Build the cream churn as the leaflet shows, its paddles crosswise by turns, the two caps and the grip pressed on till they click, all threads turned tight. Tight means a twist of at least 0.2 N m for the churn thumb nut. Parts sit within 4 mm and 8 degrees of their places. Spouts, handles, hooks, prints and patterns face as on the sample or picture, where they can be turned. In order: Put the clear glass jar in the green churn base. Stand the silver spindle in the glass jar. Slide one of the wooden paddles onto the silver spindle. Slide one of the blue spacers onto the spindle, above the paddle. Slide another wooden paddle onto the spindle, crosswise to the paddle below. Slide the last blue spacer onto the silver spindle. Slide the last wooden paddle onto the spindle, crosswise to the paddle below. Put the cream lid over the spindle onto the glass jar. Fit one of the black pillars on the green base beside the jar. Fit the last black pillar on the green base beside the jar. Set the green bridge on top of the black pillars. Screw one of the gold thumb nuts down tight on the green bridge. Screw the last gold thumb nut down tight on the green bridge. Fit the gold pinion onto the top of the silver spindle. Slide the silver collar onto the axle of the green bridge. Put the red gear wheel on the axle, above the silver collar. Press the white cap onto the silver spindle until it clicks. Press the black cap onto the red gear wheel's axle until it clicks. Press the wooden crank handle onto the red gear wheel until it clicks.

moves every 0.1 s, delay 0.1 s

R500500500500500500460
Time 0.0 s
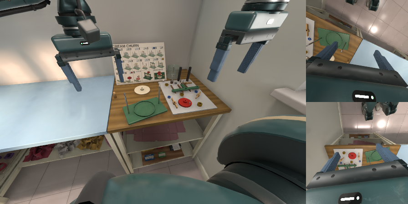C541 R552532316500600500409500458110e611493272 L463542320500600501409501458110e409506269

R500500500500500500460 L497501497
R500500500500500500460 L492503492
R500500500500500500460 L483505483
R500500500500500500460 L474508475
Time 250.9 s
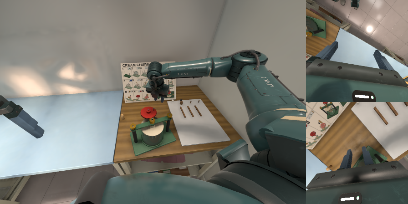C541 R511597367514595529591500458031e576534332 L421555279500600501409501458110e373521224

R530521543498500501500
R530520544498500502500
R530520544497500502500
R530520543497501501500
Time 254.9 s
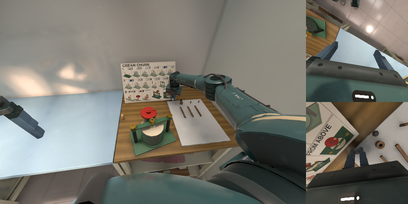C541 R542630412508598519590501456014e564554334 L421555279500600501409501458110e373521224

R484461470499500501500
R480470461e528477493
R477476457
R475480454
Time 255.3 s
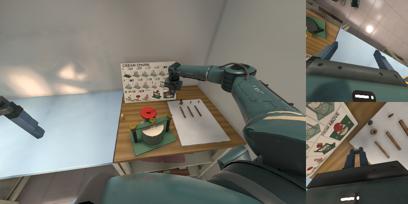C541 R536612401507598519590501457014e576543332 L421555279500600501409501458110e373521224

R475480454
R475480454
R475480455
R474480455
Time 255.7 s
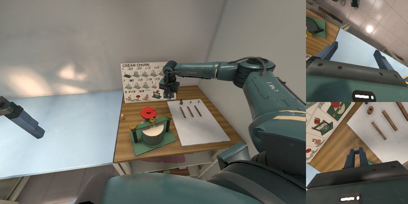C541 R527605384508598518590501457014e582538330 L421556279500600501409501458110e373521224

R474480454
R474480454499499500500e493488502
R475480454e489485503
R475480454e486487504
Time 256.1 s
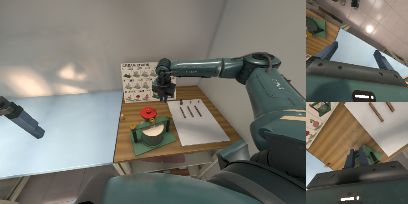C541 R516595363508598518590501457014e582534330 L421556279500600501409501458110e373521224

R475481455500500499500
R475481455
R475482456
R479493460
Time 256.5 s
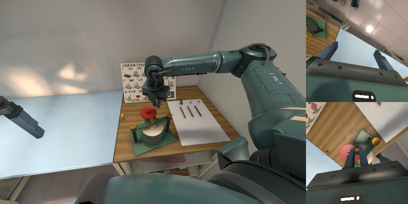C541 R505587344509598519590500457014e575528332 L421555279500600501409501458110e373521224

R482506467
R489516481
R495518493
R499512499
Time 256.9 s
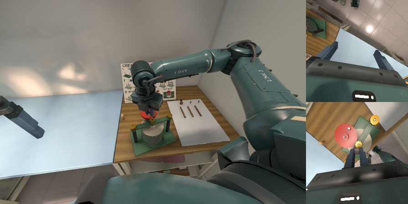C541 R498588331509598519590500457014e566528334 L421555279500600501409501458110e373521224

hold
hold
R500500500
hold
hold
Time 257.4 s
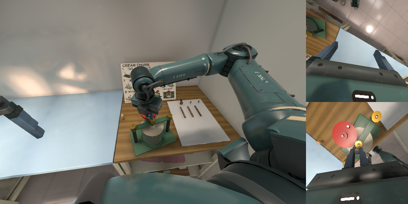C541 R498591331509598519590500457014e566529334 L421555279500600501409501458110e373521224

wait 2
R504503503
R508506506
R508507506
R506505504
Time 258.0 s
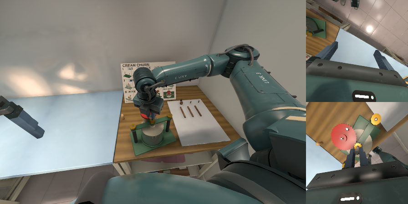C541 R499592332509598518590500457014e568530334 L421555279500600501409501458110e373521224

R503506502
R501508501500499500500
R500509500
R500509500
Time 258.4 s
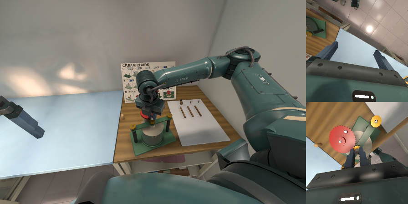C541 R501595333509598518591500458014e569532334 L421555279500600501409501458110e373521224

hold
R500502500
R500502500
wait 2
R500504500e499498500
R500507500
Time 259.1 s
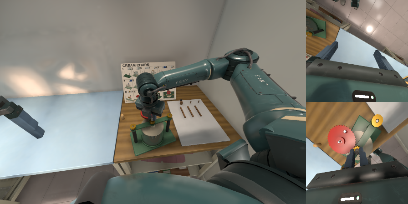C541 R501597333509598519591500458014e569533334 L421555279500600501409501458110e373521224

R500509499
R501511499
hold
R501511500
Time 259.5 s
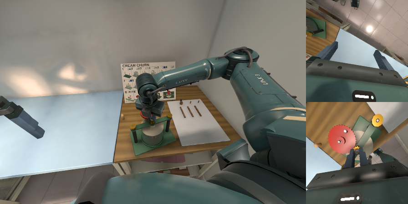C541 R500597333508598520591501458014e568532334 L421555279500600501409501458110e372521224

hold
hold
R501514500
R501516500
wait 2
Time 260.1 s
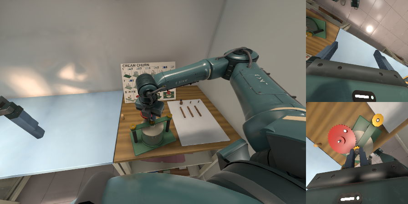C541 R500597334508598520591501458015e568532335 L421555279500600501409501458110e372521224

hold
R502512500
R502509500
R501506500
R501503500
R501501500
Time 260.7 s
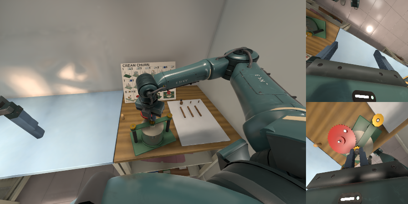C541 R500597333508598519591501458014e569532334 L421555279500600501409501458110e373521224

R501500500
hold
hold
R500500500500500500510
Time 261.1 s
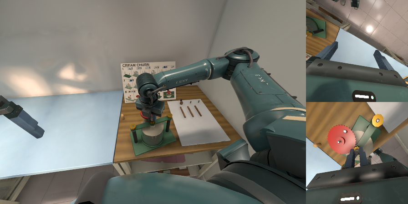C541 R501597333508598519591500458014e569532334 L421555279500600501409501458110e373521224

R500500500500500500509
hold
hold
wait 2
R500492500500500500508
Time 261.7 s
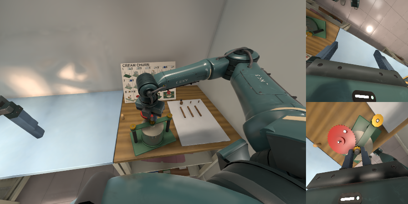C541 R501597333508598519591500458023e569532334 L421555279500600501409501458110e373521224

R501482501
R507472509
R514469519
R523484531
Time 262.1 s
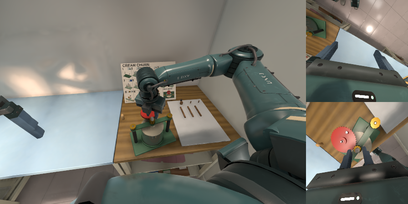C541 R502591334508598519591500458031e571530333 L421555279500600501409501458110e373521224

R529503539500501500500
R533517543e528508490
R532519544
R532519544
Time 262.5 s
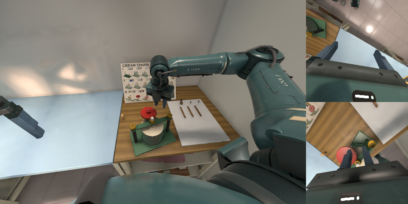C541 R513589349508598518591500457031e582531329 L421555279500600501409501458110e373521224

R532520543
R532521543
R532520543
R531519543
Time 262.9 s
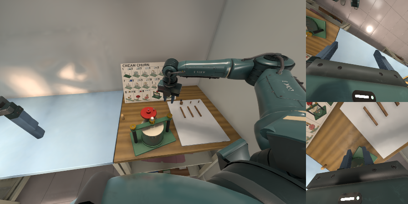C541 R526598367508598518590500457031e589535326 L421556279500600501409501458110e373521224

R532519543
R532520543
R532520543500501499500
R531519543e489506507
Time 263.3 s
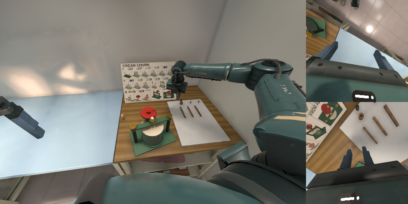C541 R538605382508598518590500457031e590539326 L421556279500600501409501458110e373521224

R530519543
R530520543501500500500
R528522540
R522526533
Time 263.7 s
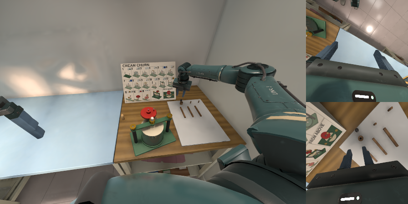C541 R551613400509598517590500457031e584543329 L421556279500600501409501458110e373521224

R515530524
R507528513
R502523505
R498513501
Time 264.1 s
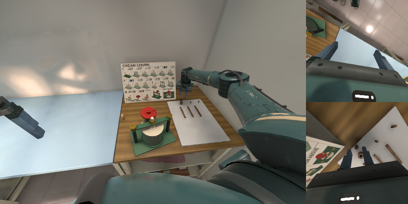C541 R561625412509598518590500456031e573551332 L421556279500600501409501458110e373521224

R499505500
hold
hold
hold
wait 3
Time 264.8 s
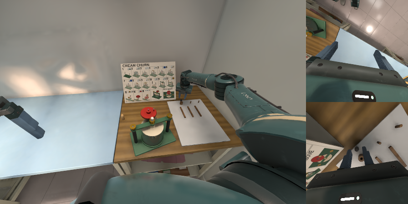C541 R561628413508598518590500457031e571553333 L421556279500600501409501458110e373521224

R499507501
R498514502501500500500
R498517501
R500515500
R500509500
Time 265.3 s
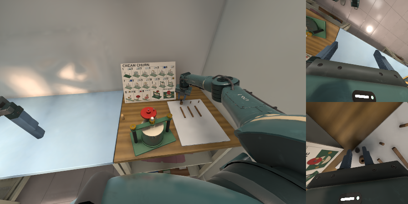C541 R560633413509598519590501457031e569556333 L421556279500600501409501458110e373521224

hold
R500500500
R500500500
R500500500500500500469
R500500500
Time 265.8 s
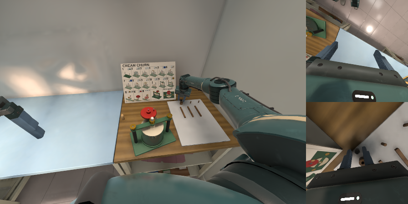C541 R560635413508598519590501457031e568558333 L421556279500600501409501458110e373521224

hold
hold
hold
hold
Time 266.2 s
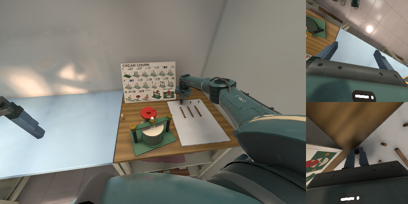C541 R560635413508598519590501457015e567558333 L421556279500600501409501458110e373521224

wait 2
R500492500
R499483500
R495471496
R489464489
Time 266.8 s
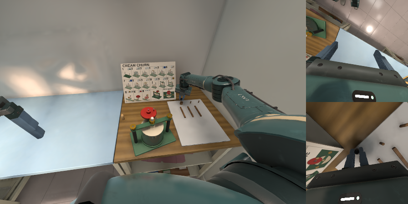C541 R560631413509598519590501457014e569555333 L421556279500600501409501458110e373521224

R481464479
R473470470
R467476465
R465479464e514483495
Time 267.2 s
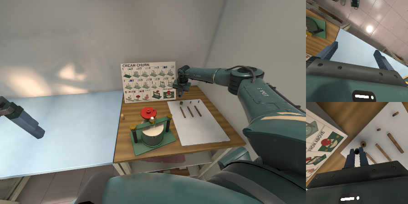C541 R551617404509598520590501457014e581546330 L421556279500600501409501458110e373521224

R464481463
R465481462
R464481463
R464480464
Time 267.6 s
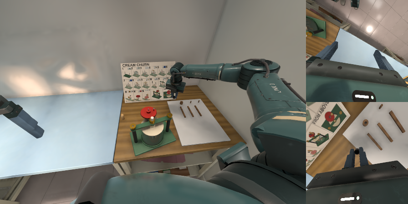C541 R537608389509598520590500457014e585539328 L421555279500600501409501458110e373521224

R464480463499499500500
R465480463
R465481463e487487505
R465480464e484488506
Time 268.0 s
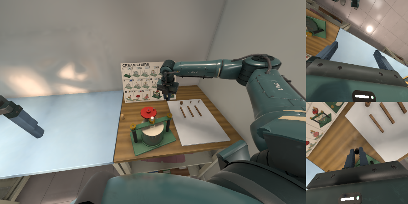C541 R522600373509598519590500457014e583536329 L421555279500600501409501458110e373521224

R465480464e483489506
R465481463e481489506
R465481464
R465481464
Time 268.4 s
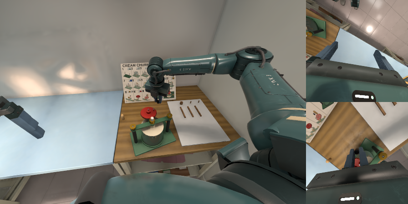C541 R507592358509598519590500457014e576531332 L421556279500600501409501458110e373521224

R466483465
R470487469500499501500
R480499479
R490509489
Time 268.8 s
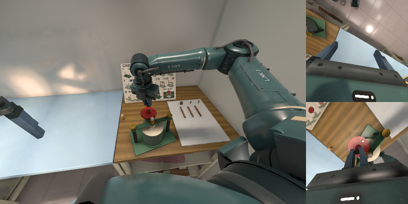C541 R494586345509598520591500458014e565527334 L421556279500600501409501458110e373521224

R497510496499500500500
hold
hold
R500500501
hold
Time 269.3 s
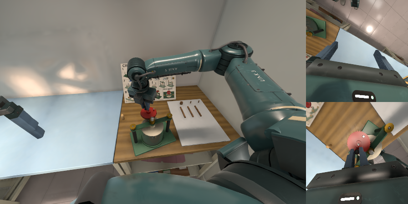C541 R493589343509598519591500458014e562528335 L421556279500600501409501458110e373521224

hold
hold
hold
R504502503
R508504507
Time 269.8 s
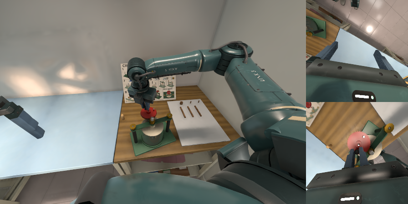C541 R493589344509598519591500458014e562528335 L421556279500600501409501458110e373521224

R509504507
R506504505
R502506502
R501508501
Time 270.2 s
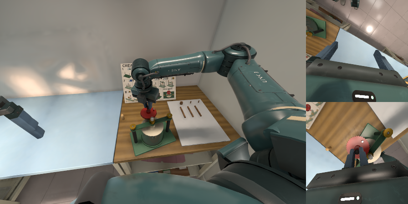C541 R496590346509598519591500458014e565529334 L421556279500600501409501458110e373521224

R500509500
R500508500
R500509501
R500504501
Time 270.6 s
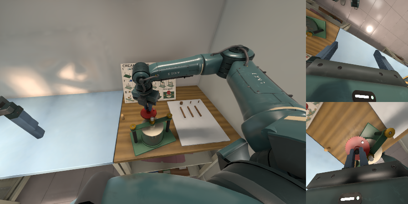C541 R496594346509598519591500458014e565531335 L421556279500600501409501458110e373521224

hold
hold
R500504501
R500506501
R500509501
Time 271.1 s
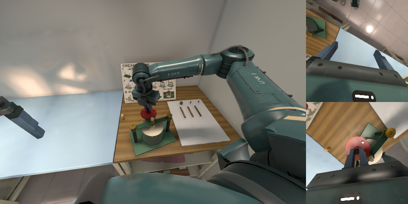C541 R496594346509598519591500458014e565531335 L421556279500600501409501458110e373521224

R500511501
hold
hold
R501514501
R501516501
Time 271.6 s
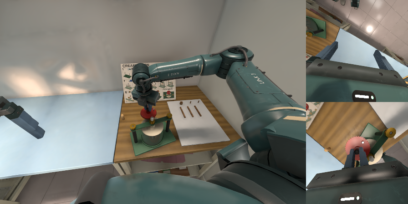C541 R495594347509598520591501458014e565531335 L421556279500600501409501458110e372521224

hold
hold
R501513501
R501510501
R501507501
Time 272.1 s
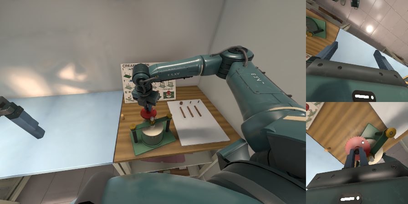C540 R495594347508598520591501458015e565532335 L421556279500600501409501458110e372521224

R501504501
R500501501
R500498501
hold
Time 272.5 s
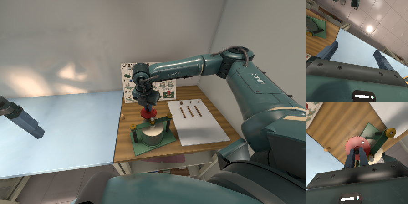C541 R496594346509598519591500458014e565531335 L421555279500600501409501458110e373521224

hold
hold
hold
R500496501
R500493501e500493499
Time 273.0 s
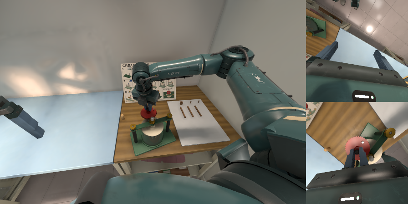C541 R496593346509598519591500458014e565531335 L421555279500600501409501458110e373521224

hold
R500500501
R500506499
R500508499
